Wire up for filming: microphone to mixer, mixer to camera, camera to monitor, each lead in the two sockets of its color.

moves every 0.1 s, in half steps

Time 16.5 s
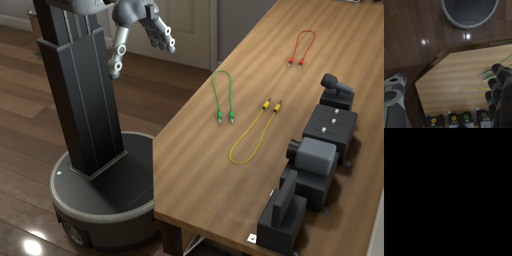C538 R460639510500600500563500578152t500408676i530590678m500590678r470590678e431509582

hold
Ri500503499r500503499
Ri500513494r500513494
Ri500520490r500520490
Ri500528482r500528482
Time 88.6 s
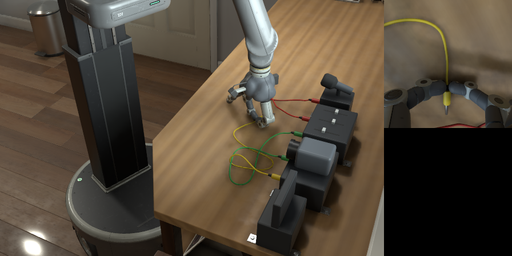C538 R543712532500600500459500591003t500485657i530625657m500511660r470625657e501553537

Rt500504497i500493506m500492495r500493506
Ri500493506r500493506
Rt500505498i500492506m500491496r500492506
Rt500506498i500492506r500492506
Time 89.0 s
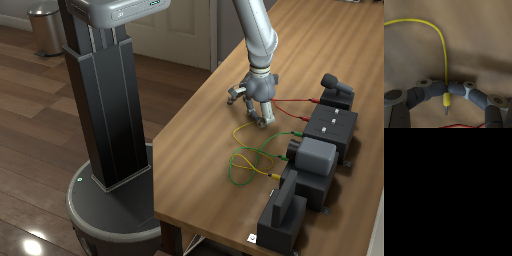C538 R542712532500600501459499591001t500485656i530620661m500509658r470620661e501553537

R500498497i500492506m500491496r500492506
R500490497i500492506r500492506
R499478499t500506497i500492506m500490495r500492506
R496462496i500492505r500492505
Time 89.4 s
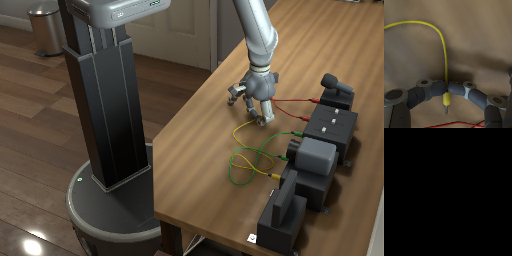C538 R542710532500600501459499591000t500486657i530612667m500509659r470612667e500551537

R485450490500504500500i500492505r500492505
R468440478500510500500i500492505r500492505
R448440464501516501500i500492505r500492505
R427450448504522501500i500492504r500492504
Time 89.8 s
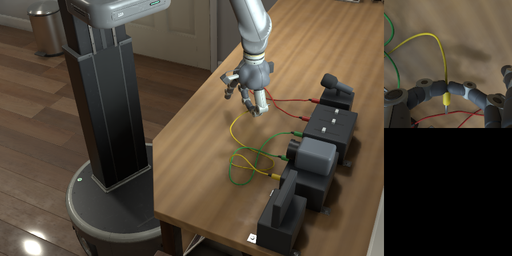C538 R535697527500600500466500594000t500486657i530603672m500509659r470603672e490541536

R411464436507526502500
R404480429507530502500i500495502r500495502
R408490425507530502500i500496502r500496502
R415496421507530502500e431500455
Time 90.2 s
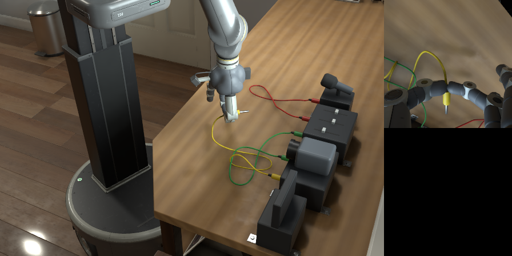C538 R518692514500600505484495599000t500486657i530597675m500509659r470597675e473535526

R422498408507532502500
R432500398507532502500
R444502393506532500500
R457504389506532500500
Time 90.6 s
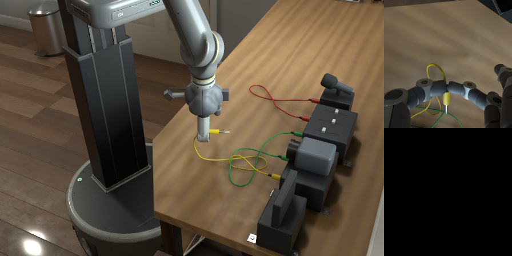C538 R500692490502599510511489599000t500486657i530594677m500509659r470594677e458539515

R469506385506530500500
R482508381504528499500
R494512381503528500500
R508520384501526499500
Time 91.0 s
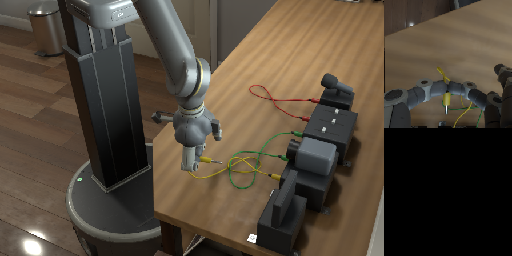C538 R496694465505599514533485593000t500486657i530594677m500509659r470594677e451551505

R522528393501522499500
R533532413501516499500
R539532437499510499500
R539528460
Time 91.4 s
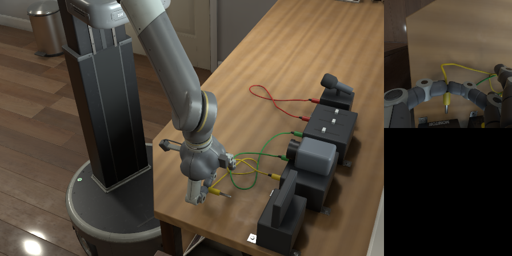C538 R502700445507598516545482588000t500486657i530594677m500509659r470594677e455569499

R532522475499502499500
R521514488
R510506493
R504502499
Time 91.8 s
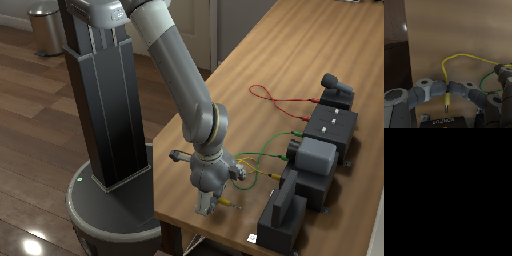C538 R507704441508598516545482587000t500486657i530594677m500509659r470594677e459577498

hold
hold
R501498499
hold
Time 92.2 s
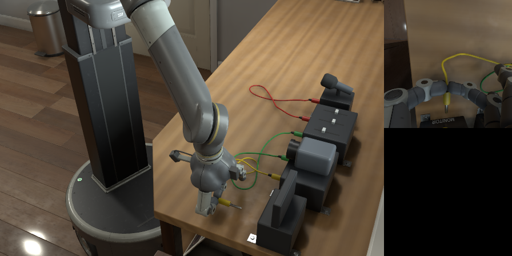C538 R507704441508598515545483587000t500486657i530594677m500509659r470594677e459577498

R500500500
R504502499499500499500
R520500492497502494500
R536500485496504493500
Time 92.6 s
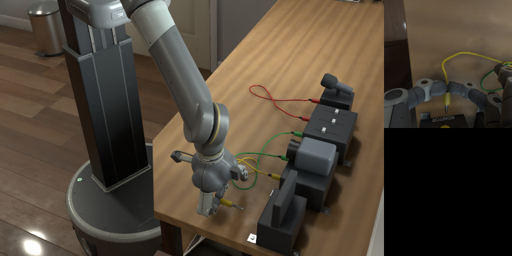C538 R509704440510598514545483587000t500486657i530594677m500509659r470594677e459577498

R540500481497504494500
R540500481497502497500
R534500484497500497500
R526500486
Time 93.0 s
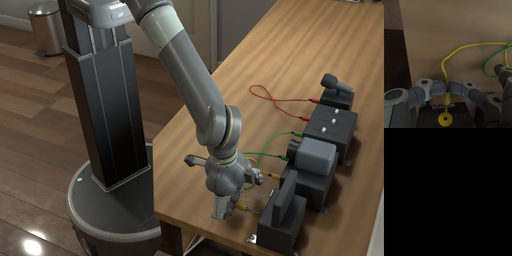C538 R517704437513598513547483587000t500486657i530594677m500509659r470594677e463583498

R521498488
R517500492
R511500495
R507500496
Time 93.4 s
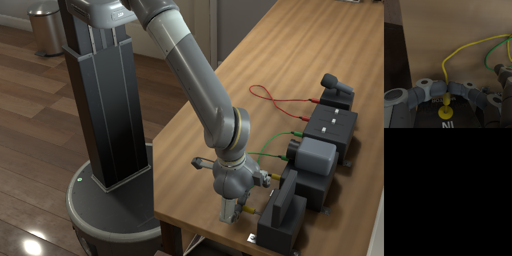C538 R521704435513598512546483587000t500486657i530594677m500509659r470594677e465587498

hold
hold
hold
R503498497499496496500
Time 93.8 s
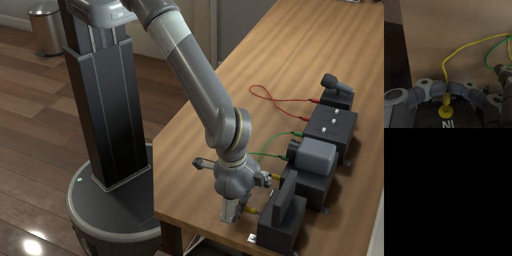C538 R522704434514598512546483587000t500486657i530594677m500509659r470594677e466588498

R507498496496490490500
R510500496495486489500
R511500495493486487500
R517498492495486486500t500506497m500491495
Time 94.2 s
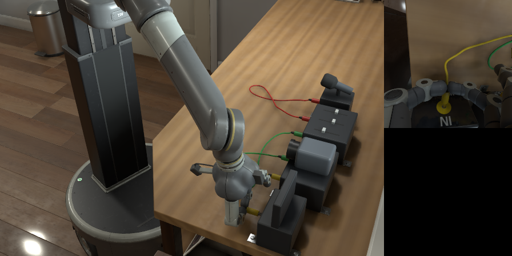C538 R524704433521597510536483592000t500486657i530594677m500509659r470594677e462587497

R521496490495488489500t500507497m500490495
R520498492497492494500
R526494492
R530496491
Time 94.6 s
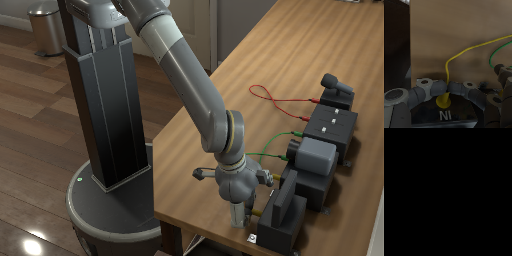C538 R527704431524597510531483594000t500486658i530594677m500509659r470594677e462589497

R524498493
R520494495
hold
hold
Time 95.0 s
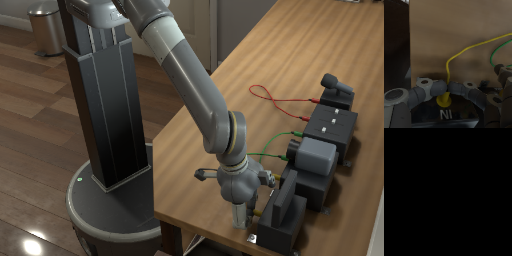C538 R527704431524597510531483593000t500486658i530594677m500509659r470594677e463591497

R508498500
R501498504499498499500
R497500506
R493500504
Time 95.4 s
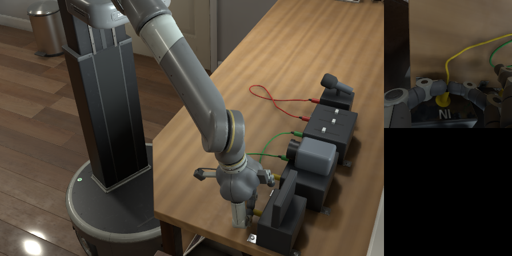C538 R527704431525596509531483594000t500485658i530594677m500509659r470594677e462589497

R493500504
hold
R494502503
R494502503
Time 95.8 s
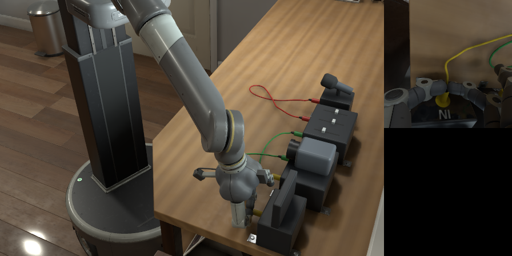C538 R527704432525596509530483594000t500486658i530594677m500508659r470594677e461588497

hold
Rt500506497i500502499m500493497r500502499
Rt500502498i500511494m500498498r500511494
R497502503t500497499i500519489m500506500r500519489
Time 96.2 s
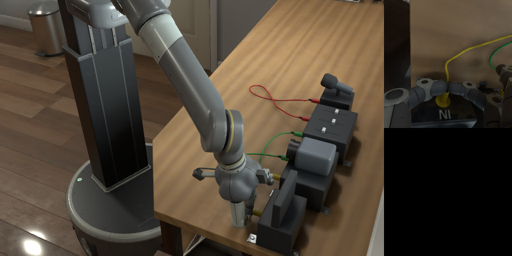C538 R526703432525596509530483594000t500486658i530600674m500509659r470600674e461588497

R496502504t500493500i500522487m500510501r500522487
R491500506i500519487m500510501r500519487
R483490508i500513489r500513489
R472480511m500502500
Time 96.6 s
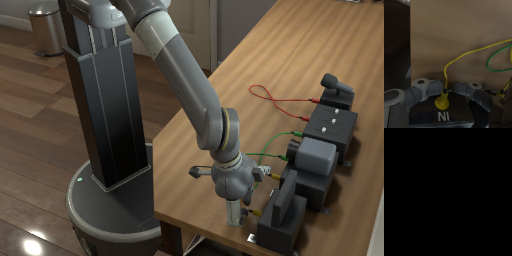C538 R524702433525596509530483594015t500480658i530620661m500519660r470620661e459585496

R459470518
R449462525500500500500i500503497
R439452534499500501500i500503497r500505496
R434444541497500503500t500495500i500503497m500505500
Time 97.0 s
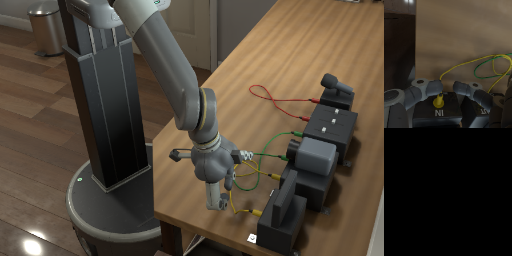C538 R512693439524597507531485594016t500479658i530618663m500519660r470620661e450570497

R434440547496500501500t500486501i500506494m500514500e456400529
R440442547496500501500t500484502m500516502r500504496
R451450544497500503500t500487501
R463458539497500503500
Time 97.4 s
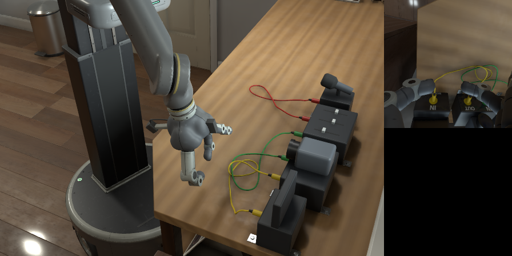C538 R499681449523597503531489594046t500465659i530619662m500534662r470622660e441549504

R473468529497500503500r500504496
R481478521
R490486513499498501500m500501500
R496492507
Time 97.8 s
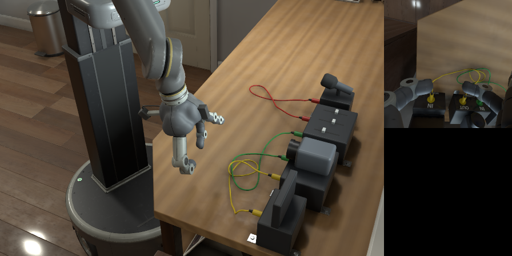C538 R496677453523597501530492595049t500462659i530619662m500535662r470622660e438541509

hold
hold
hold
hold
